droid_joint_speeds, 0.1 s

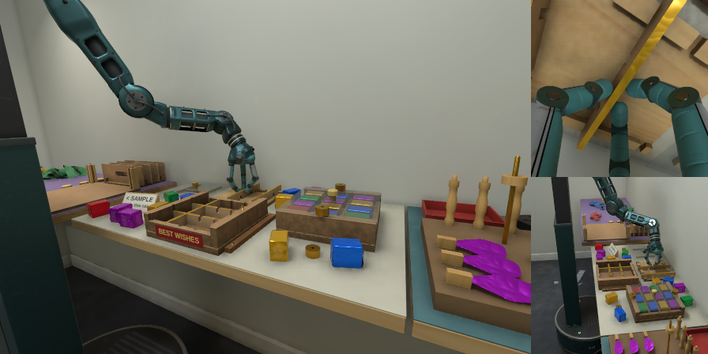R joints 39 21 62 -36 -61 -116, 397 -328 41, 0 0 -100, 3 100 0, 18, tips 0 -17 152, 14 8 152, -16 9 152. Torso joints 811. Base. Camera -318 -777 261, 87 44 -21, 44 -90 -4

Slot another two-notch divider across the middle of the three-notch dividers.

[0.00, 0.00, 0.00, 0.00, 0.00, 0.00, 0.92, 0.000, 0.011, 0.008, -0.016, -0.007, 0.000, 0.017, -0.010, 0.000, 0.000, 0.000, 0.000, 0.00]
